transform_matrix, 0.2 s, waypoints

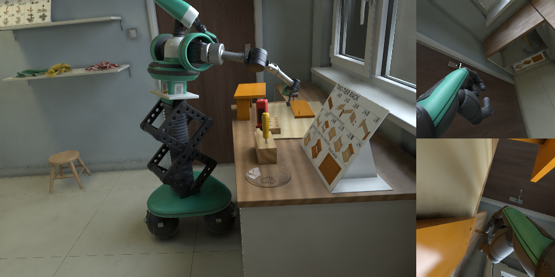R 674 -261 799, 85 19 -49, -21 98 0, 0, tips 18 36 106, 19 54 108, 6 44 67, -10 42 60, -21 40 54. L 467 342 1093, 3 18 -98, -97 25 2, 7, tips 17 -31 106, 18 -63 108, 7 -43 74, -10 -40 66, -21 -39 59. Base. Camera -723 -1641 1291, 45 82 -36, 86 -51 -9
right matrix: -0.475 -0.211 0.854 0.674 -0.100 0.977 0.186 -0.261 -0.874 0.002 -0.485 0.799; gripper: 0.000; thumb: 0.018 0.036 0.106; index: 0.019 0.054 0.108; middle: 0.006 0.044 0.067; ring: -0.010 0.042 0.060; little: -0.021 0.040 0.054
left matrix: -0.253 -0.967 0.029 0.467 -0.951 0.254 0.178 0.342 -0.179 0.018 -0.984 1.093; gripper: 0.007; thumb: 0.017 -0.031 0.106; index: 0.018 -0.063 0.108; middle: 0.007 -0.043 0.074; ring: -0.010 -0.040 0.066; little: -0.021 -0.039 0.059
base: 0.000 0.000 0.000

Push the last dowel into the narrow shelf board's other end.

right matrix: -0.475 -0.211 0.855 0.675 -0.101 0.977 0.186 -0.261 -0.874 0.002 -0.485 0.795; thumb: 0.018 0.038 0.105; index: 0.019 0.051 0.106; ring: -0.010 0.042 0.059
left index: 0.017 -0.063 0.108
